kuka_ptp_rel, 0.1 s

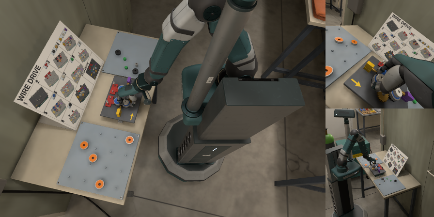R joints -92 29 136 -23 15, 22 445 957, -16 3 -99, 17 98 0, 15, tips 17 28 124, 16 72 126, 6 44 74. Torso joints 728. Base. Camera -374 330 1827, 39 -5 -92, -2 -100 5

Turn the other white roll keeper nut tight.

PTP_REL {A1 0.81, A2 -0.37, A3 1.33, A4 -1.45, A5 0.18}
GRIP(14.3)
